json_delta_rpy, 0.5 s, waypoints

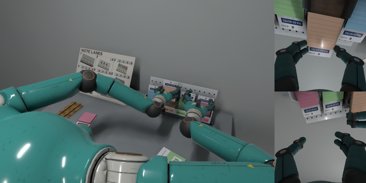R 583 -323 214, 100 1 -7, 0 99 13, 78, tips 0 -48 145, 12 47 147, -12 47 147. L 664 -160 174, 99 -2 -11, 0 99 -12, 69, tips 0 45 145, 12 -42 147, -12 -41 147. Base. Camera -161 -363 690, 76 36 -54, 43 -90 -1

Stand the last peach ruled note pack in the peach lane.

{"right": {"position": {"x": 0.1, "y": 0.0, "z": 0.2}, "thumb": {"thumb_x": 0.0, "thumb_y": 0.3, "thumb_z": 0.0}, "index": {"index_x": 0.0, "index_y": 0.1, "index_z": 0.2}, "middle": {"middle_x": 0.0, "middle_y": 0.4, "middle_z": 0.0}}, "left": {"position": {"x": 5.4, "y": 0.3, "z": -56.0}, "rotation": {"roll": 0.1, "pitch": -2.1, "yaw": 0.0}, "grip": 0.43, "thumb": {"thumb_x": 0.0, "thumb_y": -11.7, "thumb_z": -0.9}, "index": {"index_x": 0.0, "index_y": 10.7, "index_z": -0.9}, "middle": {"middle_x": 0.0, "middle_y": 9.1, "middle_z": -0.9}}, "base": {"forward": 0.1, "left": 0.0, "turn_left": 0.0}}
